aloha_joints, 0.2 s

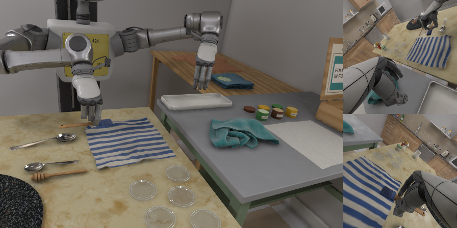R joints 78 48 -61 108 55 -89 75, 705 -112 843, 0 0 -100, 100 -3 0, 3, tips 17 37 123, 19 63 124, 7 48 68, -11 46 61. L joints 92 76 -69 102 101 -68 13, 671 289 940, -7 5 -100, -81 57 9, 48, tips 13 -19 134, 25 -82 135, 7 -83 135, -11 -83 132. Torso joints 462. Base. Camera 1417 -285 1245, -76 48 -44, 48 87 13
[1.604, 1.333, -1.202, 1.774, 1.768, -1.190, 0.223, 0.46, 0.013, -0.019, 0.134, 0.025, -0.082, 0.135, 0.007, -0.083, 0.135, -0.011, -0.083, 0.132, 1.359, 0.837, -1.060, 1.892, 0.967, -1.551, 1.306, 0.03, 0.017, 0.037, 0.123, 0.019, 0.063, 0.124, 0.007, 0.048, 0.068, -0.011, 0.046, 0.061, 0.462, 0.000, 0.000, 0.000]

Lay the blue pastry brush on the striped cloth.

[1.603, 1.333, -1.202, 1.776, 1.767, -1.188, 0.223, 0.46, 0.014, -0.019, 0.134, 0.025, -0.083, 0.135, 0.007, -0.083, 0.136, -0.011, -0.084, 0.131, 1.401, 0.717, -1.088, 1.860, 0.941, -1.614, 1.395, 0.00, 0.018, 0.046, 0.120, 0.020, 0.055, 0.120, 0.007, 0.048, 0.068, -0.011, 0.047, 0.060, 0.463, 0.000, 0.000, 0.000]
